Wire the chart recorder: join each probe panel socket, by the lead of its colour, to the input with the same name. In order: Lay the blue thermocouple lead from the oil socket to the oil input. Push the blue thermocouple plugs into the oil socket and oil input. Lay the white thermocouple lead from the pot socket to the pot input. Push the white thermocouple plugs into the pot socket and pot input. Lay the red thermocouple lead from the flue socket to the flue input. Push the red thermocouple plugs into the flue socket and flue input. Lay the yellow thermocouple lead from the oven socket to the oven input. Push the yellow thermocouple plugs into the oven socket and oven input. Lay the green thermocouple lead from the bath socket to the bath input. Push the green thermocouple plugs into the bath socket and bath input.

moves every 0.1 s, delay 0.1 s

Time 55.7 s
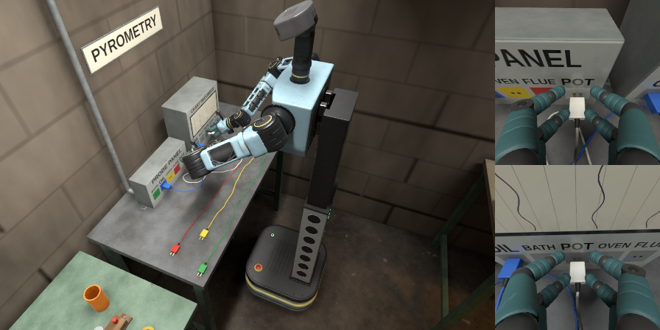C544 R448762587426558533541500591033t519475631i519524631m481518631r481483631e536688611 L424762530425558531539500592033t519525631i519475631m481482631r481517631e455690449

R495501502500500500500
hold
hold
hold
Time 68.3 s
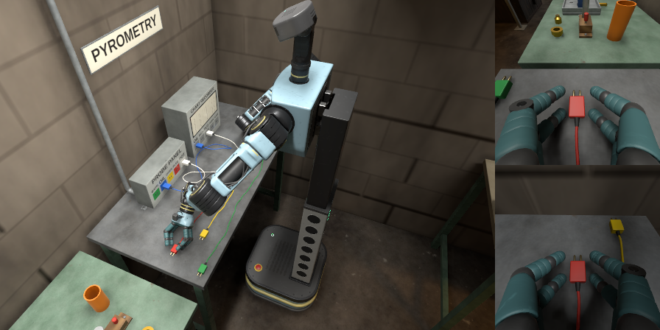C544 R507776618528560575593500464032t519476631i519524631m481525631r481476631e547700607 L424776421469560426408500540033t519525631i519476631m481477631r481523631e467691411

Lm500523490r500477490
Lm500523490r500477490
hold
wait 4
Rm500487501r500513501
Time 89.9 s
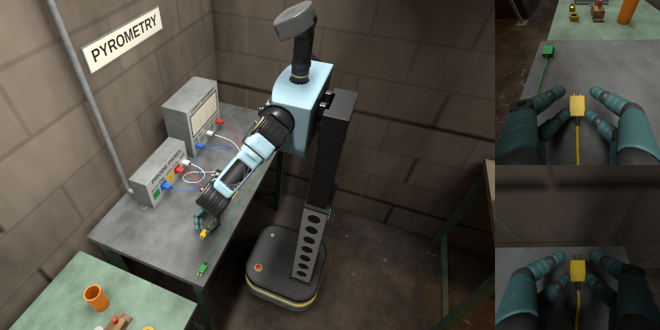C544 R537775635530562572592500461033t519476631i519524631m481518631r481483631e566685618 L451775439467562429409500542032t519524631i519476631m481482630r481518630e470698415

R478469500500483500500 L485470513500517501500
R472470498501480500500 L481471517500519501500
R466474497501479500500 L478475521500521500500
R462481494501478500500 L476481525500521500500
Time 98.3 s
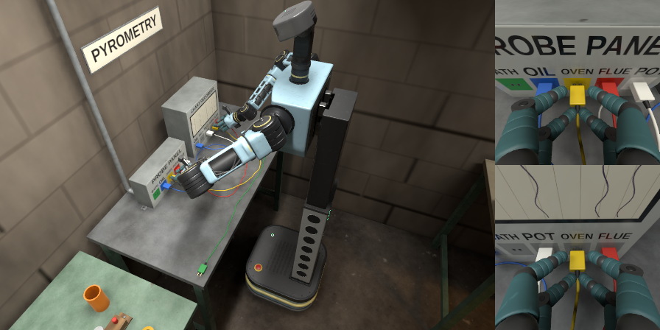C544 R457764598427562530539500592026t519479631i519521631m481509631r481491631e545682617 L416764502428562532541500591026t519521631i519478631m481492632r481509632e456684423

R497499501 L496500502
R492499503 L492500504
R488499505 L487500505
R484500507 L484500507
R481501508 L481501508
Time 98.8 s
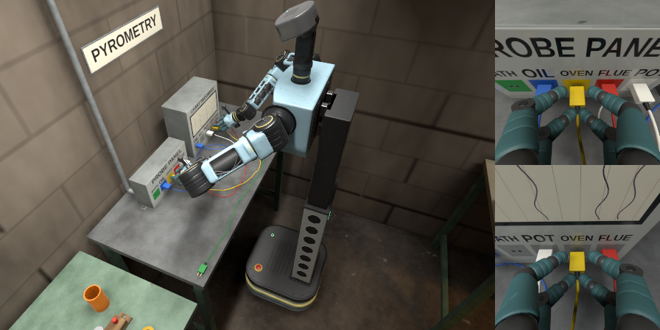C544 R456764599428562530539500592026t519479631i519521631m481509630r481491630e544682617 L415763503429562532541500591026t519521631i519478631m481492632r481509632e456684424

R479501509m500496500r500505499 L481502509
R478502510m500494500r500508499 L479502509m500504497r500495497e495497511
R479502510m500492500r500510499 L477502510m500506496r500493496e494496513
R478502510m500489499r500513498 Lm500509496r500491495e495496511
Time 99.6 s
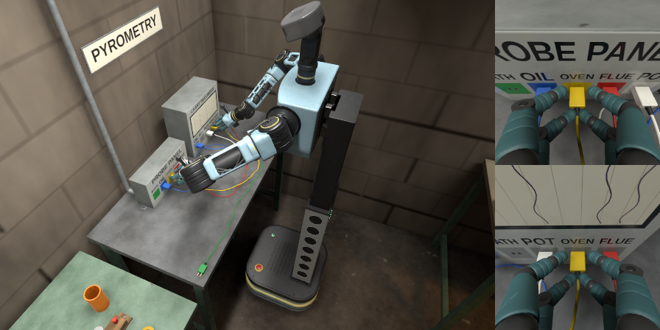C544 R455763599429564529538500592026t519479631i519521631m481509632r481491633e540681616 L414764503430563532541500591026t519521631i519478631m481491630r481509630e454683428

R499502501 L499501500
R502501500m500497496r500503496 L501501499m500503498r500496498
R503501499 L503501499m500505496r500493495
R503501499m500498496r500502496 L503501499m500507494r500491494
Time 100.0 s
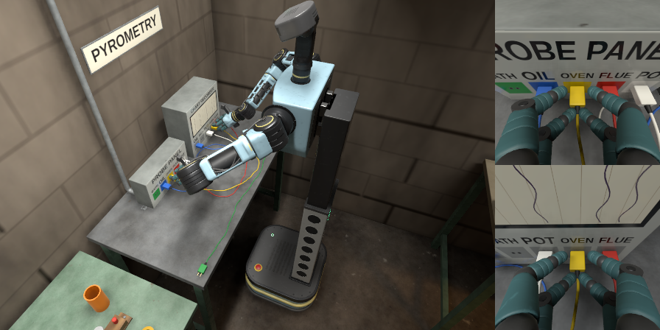C544 R456764599428563530539500592026t519479631i519521631m481509632r481490632e542680617 L414763503429563532541500591026t519521631i519478631m481491632r481509632e455682425

Rm500494495r500506495 Lm500509493r500489493
Rm500491495r500510494 Lm500512493r500486492
Rm500489495r500513494 L503499498m500514494r500484492
hold
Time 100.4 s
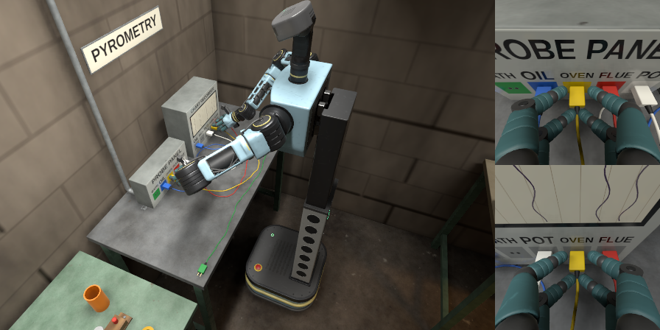C544 R455764599427562530539500592026t519479631i519521631m481509629r481490629e543680618 L414764503428562532541500591026t519521631i519478631m481491629r481509630e455683425

Rt500496500i500503500m500514502r500487502 Lt500503500i500497500m500487502r500514501
Rm500520502r500481502 L504499498m500480501r500520501
R504497498m500522501r500479501 L504498498500499500500m500478501r500522501
R504491498500502500500m500509500r500491500 L505491498500497500500m500491500r500509500
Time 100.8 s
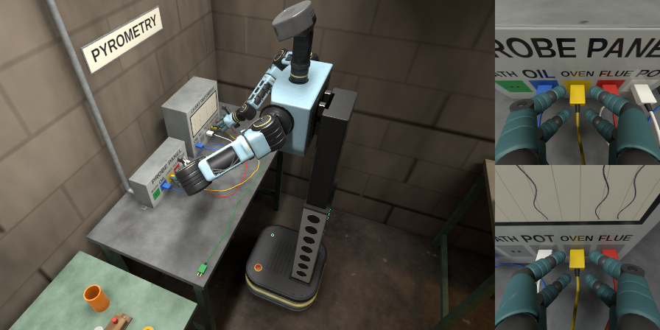C544 R457764599427562530539500592032t519476631i519524631m481521631r481479631e543680618 L415764503428562532541500591031t519524631i519476631m481479631r481522631e455683424

R507484498500506500500m500501500r500499500 L506483496500494500500m500499500r500501500
R514476496500511500500m500497500r500503500 L511474489500489500500m500503500r500497500e498490494
R522472495499515500500m500497500 L515471480500485500500r500497500
R530478495499519500500 L519479467500481500500
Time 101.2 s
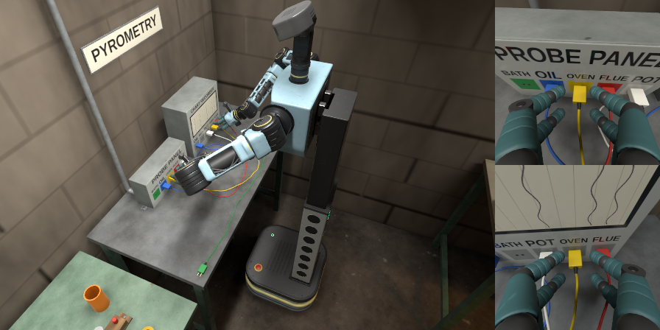C544 R460758598430562536546501589033t519475631i519524631m481526631r481474631e544679618 L418757500426562526533499595032t519524631i519476631m481474631r481526631e455681423

R536488496499521500500 L519490457500479500500m500501500
R538498497500522500500 L518499449500478500500
R539503498500522500500 L517504446500477500500
R540505498500522499500 L517506445500476500500
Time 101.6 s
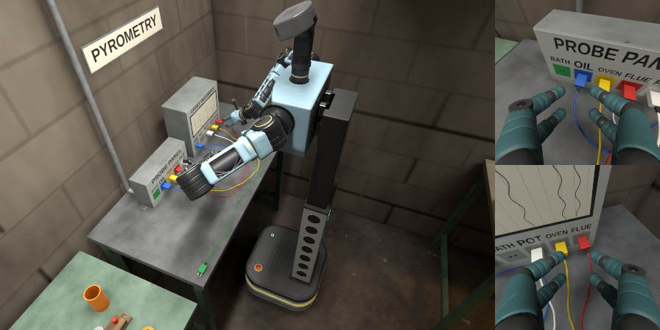C544 R472754597441562551566502575033t519475631i519524631m481525631r481475631e547679619 L424754485422562507509499600032t519524631i519476631m481475631r481525631e457680417

R540506498500523499500 L518507445499476500500
R540506498499523499500 L518506445499477500500
R541506498499523500500 L518506445499477500500
R541506498500523500500 L518506445500477500500
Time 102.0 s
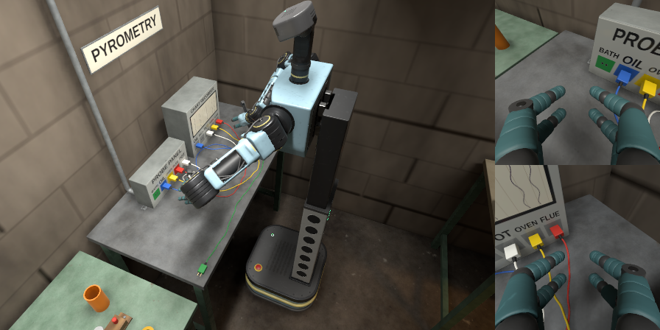C544 R486756597457563564584502554033t519475631i519524631m481525631r481475631e548684617 L430756466423562486481499598032t519524631i519476631m481475631r481525631e462681411

R541506498500523499500 L518506445500477499500
R540506499500523499500 L518506445500476499500
R541506499499522499500 L518506446499477500500
R541506499499522500500 L518506445499477500500
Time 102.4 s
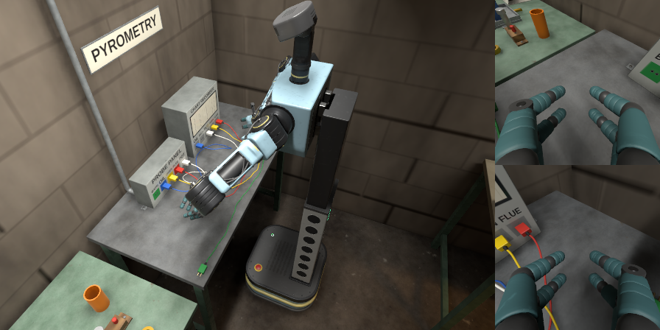C544 R500758597476564573595502530033t519475631i519524631m481525631r481475631e549688615 L436758446431563466455499589032t519524631i519476631m481475631r481525631e466680404

R541506499500523499500 L518506446499477500500
R540506498500523499500 L518505446499477500500
R540507498500523499500e507507497 L518506446500477500500
R540508498499522500500e506503499 L518507446500477500500
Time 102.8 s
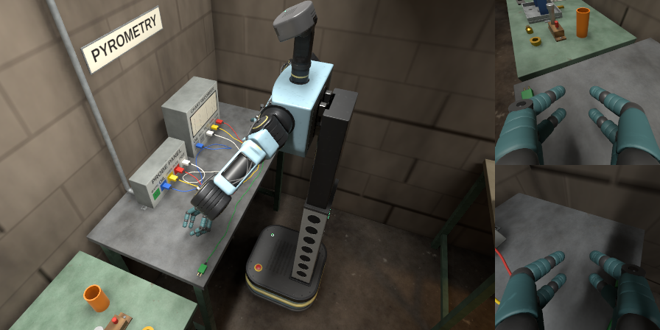C544 R515760597497565576600501503033t519475631i519524631m481525631r481475631e552692614 L443760427443563448432499574032t519524631i519476631m481475631r481525631e471678398

R540509499499522499500e504500500 L518509447500477499500
R540511498499522499500e506501500 L518511451499478499500
R538513498499522499500 L517512455500480499500
R533513498499519500500 L514511464500483500500
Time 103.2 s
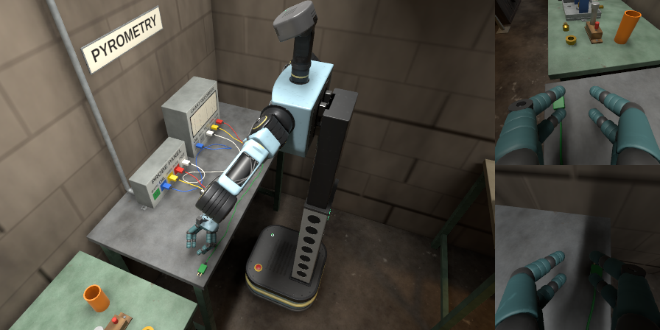C544 R529763596517565574597501477033t519475631i519524631m481525631r481475631e554692614 L449764408459563434415500552032t519524631i519476631m481475631r481525631e476674393

R526511499500514500500 L511509473500487500500
R515507500500508500500 L507506485
R507504500
hold
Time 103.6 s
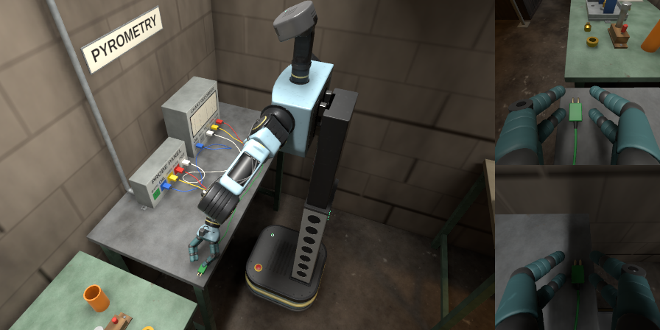C544 R538767596529565570592501461033t519475631i519524631m481525631r481475631e558693613 L453767399469563429408500540032t519524631i519476631m481475631r481525631e478673391

hold
hold
L501499500
hold
R502500500
R502500501
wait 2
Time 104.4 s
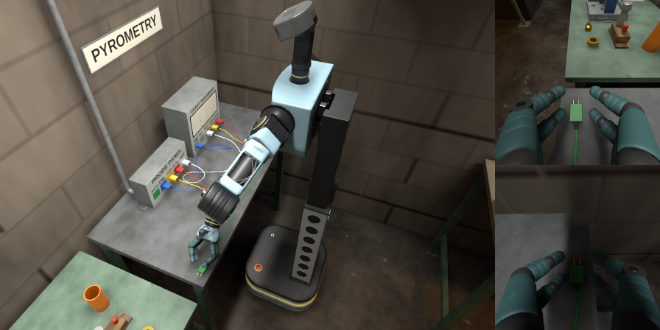C544 R538767596529566570592500461033t519475631i519524631m481525631r481475631e558693613 L453767399469563429408500540032t519524631i519476631m481475631r481525631e478673391

hold
R501506500501500499500 L502505501
R500512500502500499500 L503511502
R500517500503500498500 L504517502
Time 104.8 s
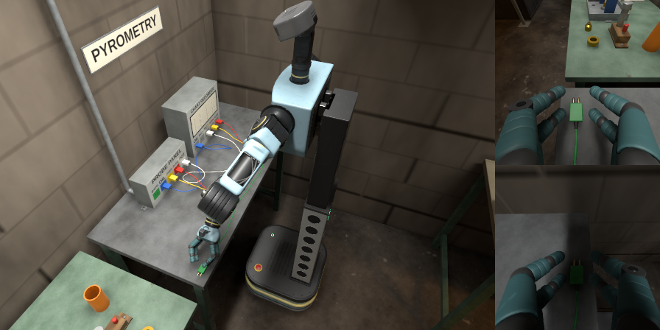C544 R538768596530565570592500461033t519475631i519524631m481525631r481475631e558694613 L453768399469563429408500540032t519524631i519476631m481475631r481525631e478673391

R500519500 L503518502
R500517500 L502516501
R501513500 L502513500
R501507500
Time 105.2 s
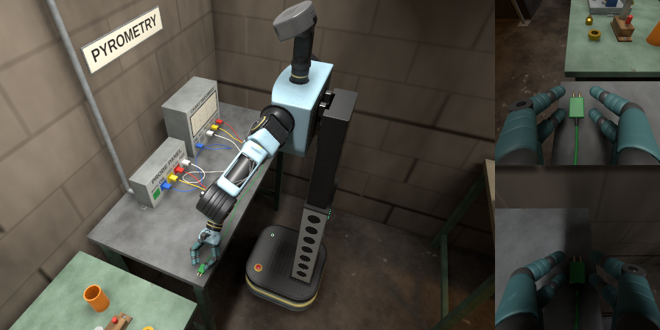C544 R538774596531563572592499461033t519475631i519524631m481525631r481475631e555697610 L454774400469563429408500540032t519524631i519476631m481475631r481525631e476677394

hold
R501501500 L501500500500500500500
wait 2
Lm500508500r500492500
Lm500520495r500480495
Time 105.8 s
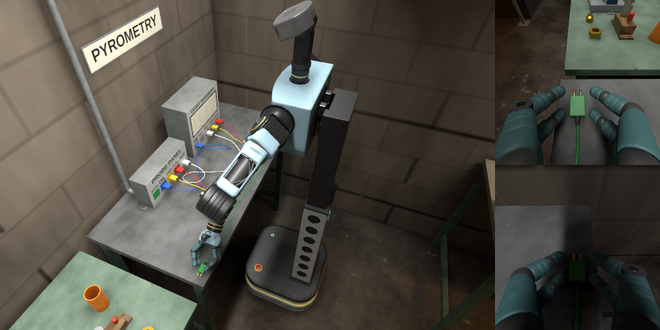C544 R538776596530563572592500461033t519475631i519524631m481525631r481475631e555698610 L454776400469563429408500540032t519524631i519476631m481475631r481525631e475679395

Lm500524491r500476491
Lm500523490r500477490
hold
Lm500523490r500477490
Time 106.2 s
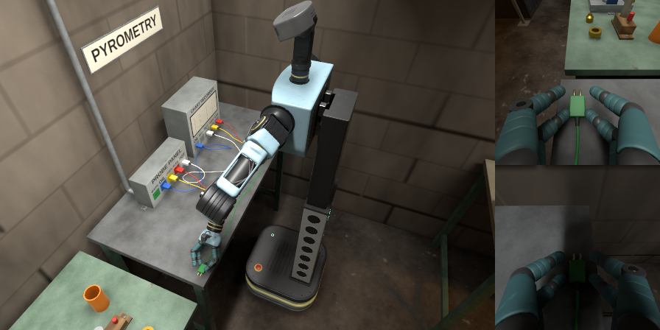C544 R538776596530563571592500461033t519475631i519524631m481525631r481475631e555698610 L454776400469563429408500540032t519524631i519476631m481482630r481518630e475679395

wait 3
Rm500487501r500513501
Rm500476492r500524492
Rm500476491r500524491
Rm500477490r500523490
Rm500477490r500523490
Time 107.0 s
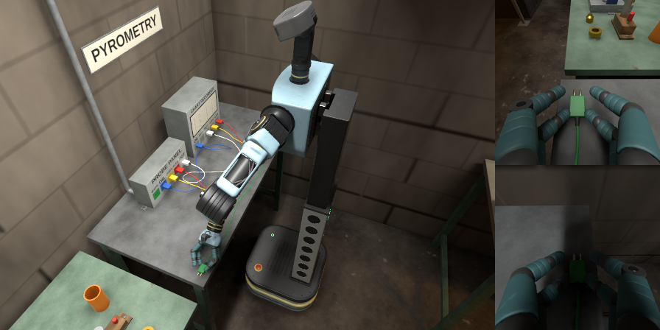C544 R538776596530563571592500461033t519475631i519524631m481517631r481482631e555698610 L454776400469563429408500540032t519524631i519476631m481482630r481518630e475679395

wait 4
R496493501500497500500 L496493503500504500500
R490485502500493500500 L491485507500508500500
R481476503500488500500 L484476513500514500500
R474472504501484501500 L479471518499518500500
R466472504501481500500 L472471523499521501500
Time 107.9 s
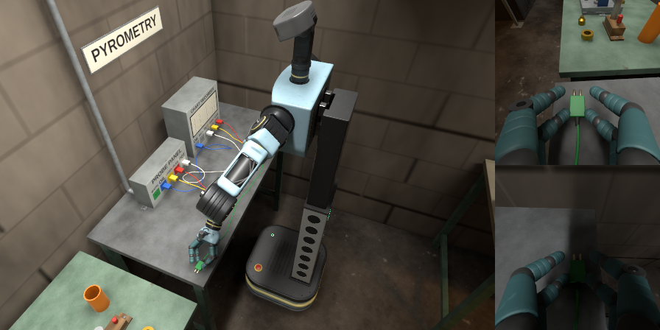C544 R534772597525563573595499468033t519475631i519524631m481517631r481482631e555696611 L451771402464563432412500547032t519524631i519476631m481482630r481518630e476676393

R459475503501479500500 L469476528500522501500
R453481501500478500500 L466482533500522501500
R449486499500478500500 L464486537500522500500
R447488498500478500500 L464488539500523500500e491498506
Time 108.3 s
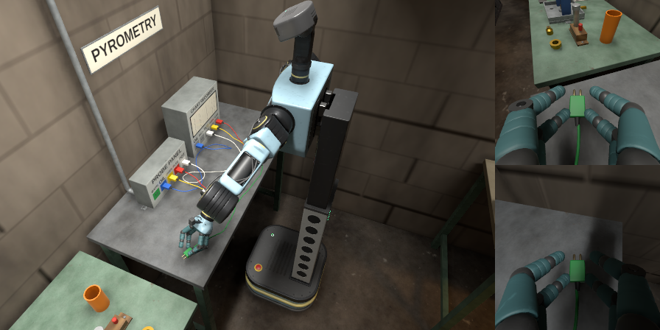C544 R520763598507563577600499492033t519475631i519524631m481517631r481482631e550692613 L440763411447563443427500568032t519524631i519476631m481482630r481518630e477672392

R447489497501478500500 L465489539500523500500
R449490495501478501500 L468490539500523501500
R450491492500478501500 L472491539500522501500
R452492489500478501500 L476492540500523500500
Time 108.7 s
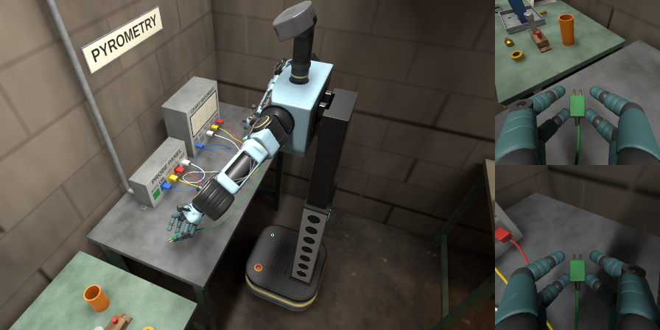C544 R500759597487562577598499518033t519475631i519524631m481517631r481482631e543690613 L426759426434563459448501586032t519524631i519476631m481482630r481518630e474672394

R454492485500478500500 L478492541501523500500
R456493482500478500500 L482493542501523500500
R458494478499478500500 L485494542501523500500
R460496475499478501500 L489495542500523500500
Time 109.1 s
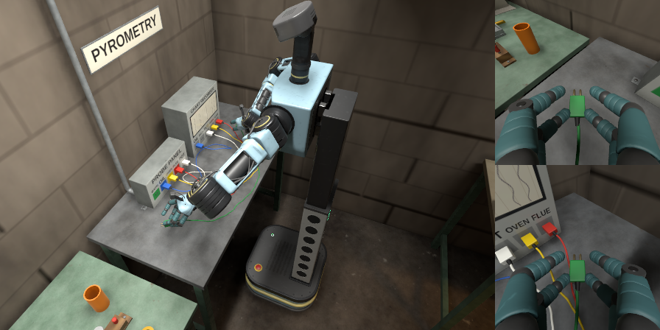C544 R483756592467562571590499543033t519475631i519524631m481517631r481482631e536688611 L417756440425563479473501596032t519524631i519476631m481482630r481518630e472672395

R461496473499478501500 L492496543500523500500
R463497470500478501500 L495496544501522500500
R463498469500478500500 L496498543501522500500
R464500471499478500500 L496500542501523500500
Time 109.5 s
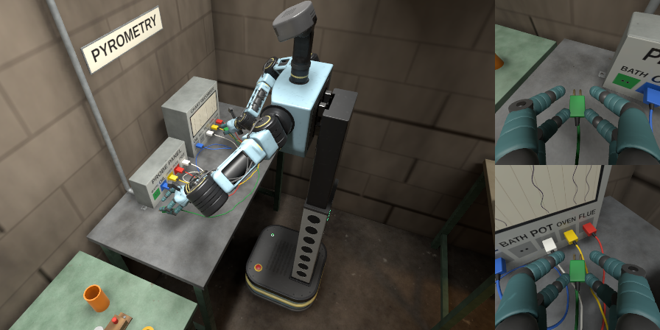C544 R468755582450562560576499565033t519475631i519524631m481517631r481482631e529686609 L413755456422563500501501600032t519524631i519476631m481482630r481518630e469673398

R465503474499478500500 L494502539500523500500
R467510482499478500500 L490508535500523500500
R470516490499479500500 L486515528500522500500
R476520499499483500500 L485519520501518500500
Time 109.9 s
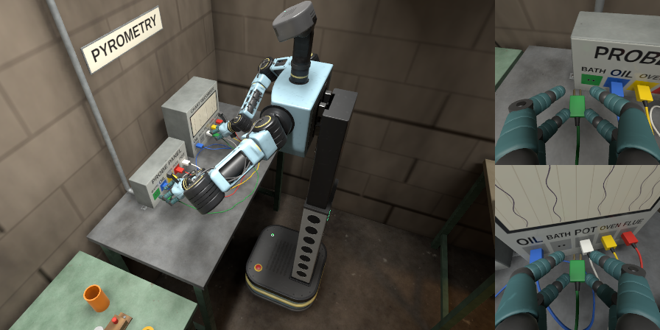C544 R455756572436563545556498583033t519475631i519524631m481517631r481482631e524685606 L410756470425563521528501596032t519524631i519476631m481482630r481518630e467674401

R483519503499487500500 L487518512501514500500
R492512503499492500500 L493512506
R498506502 L498506501500504500500
L501501500
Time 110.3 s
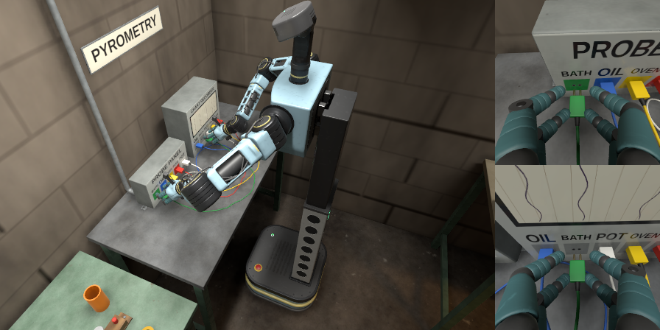C544 R447762572429563533541499591033t519475631i519524631m481517631r481482631e523685606 L405762476430563535545501589032t519524631i519476631m481482630r481518630e464676404

hold
hold
hold
hold
L501499501
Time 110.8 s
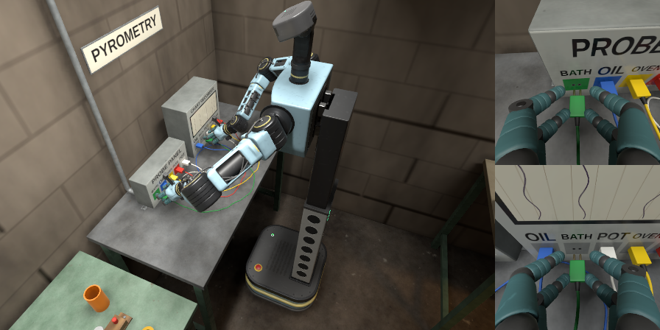C544 R447763572429563532540499592033t519475631i519524631m481517631r481482631e523685606 L405763476431563535546501589032t519524631i519476631m481482630r481518630e464676404

L501498501
hold
hold
hold
R500499500500500501500 L502499501500496500500e496499505
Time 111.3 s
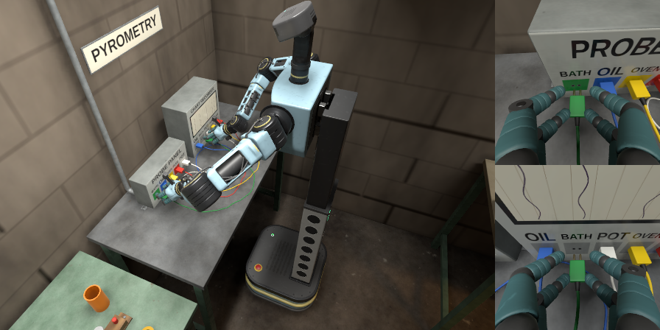C544 R447763572429563532540499592033t519475631i519524631m481517631r481482631e523685606 L405762477431563535546501589032t519524631i519476631m481482630r481518630e464676404

R499499500 L502499501500493499500
L502499501500493499500
hold
hold
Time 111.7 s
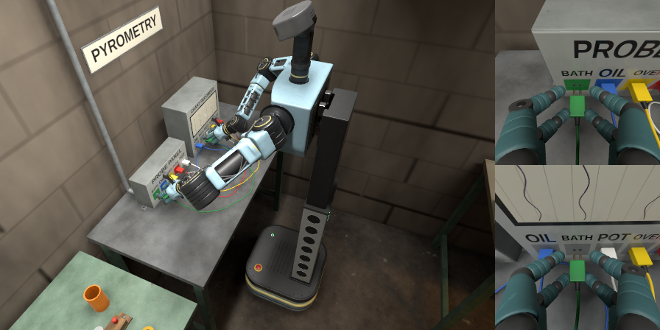C544 R446763572429563532540499592033t519475631i519524631m481517631r481482631e523685606 L405762477429564531540500592032t519524631i519476631m481482630r481518630e463676406

hold
R499500501 L499499501
R497500502 L497499502
R496499503 L496499503
R496499503 L496499503
